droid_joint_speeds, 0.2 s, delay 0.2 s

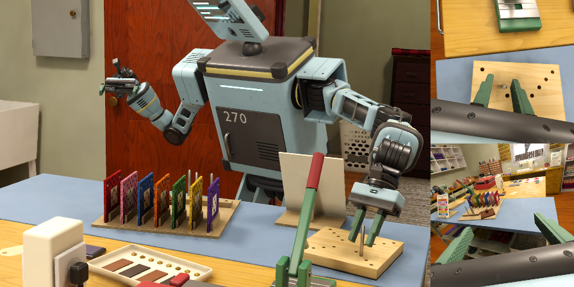R joints -5 33 82 123 -54 87 -41, 257 -479 261, 77 62 -17, 63 -78 1, 110. L joints 89 65 -62 51 -86 56 -28, 612 647 67, 57 -6 -82, -11 -99 0, 32. Torso joints 436. Base. Camera 1864 1160 548, -79 -58 -20, -60 80 2

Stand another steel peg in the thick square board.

[0.00, 0.00, -0.01, 0.00, -0.01, -0.01, 0.00, 0.00, 0.30, 0.16, 0.02, 0.37, -0.20, 0.35, 0.35, 0.71, 0.000, 0.000, 0.000, 0.00]
